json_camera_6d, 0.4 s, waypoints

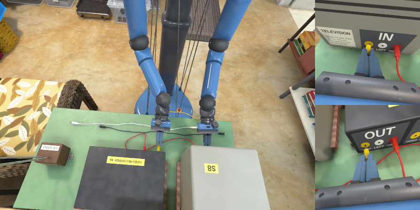R 7 193 825, -9 98 19, -100 -9 -1, 5. L 255 212 828, 3 99 11, -100 2 9, 5. Base. Camera 872, 5 -46 -89
{"right": {"position": [0.007, 0.193, 0.825], "rotation": [-0.011, 0.194, -0.981, -0.996, -0.093, -0.007], "gripper": 0.005}, "left": {"position": [0.255, 0.212, 0.828], "rotation": [-0.089, 0.110, -0.990, -0.996, 0.018, 0.091], "gripper": 0.005}, "base": [0.000, 0.000, 0.000]}

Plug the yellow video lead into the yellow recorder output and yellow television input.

{"right": {"position": [0.007, 0.211, 0.815], "rotation": [-0.008, 0.168, -0.986, -0.996, -0.093, -0.007], "gripper": 0.000}, "left": {"position": [0.254, 0.225, 0.823], "rotation": [-0.082, 0.097, -0.992, -0.996, 0.017, 0.084], "gripper": 0.000}, "base": [0.000, 0.000, 0.000]}
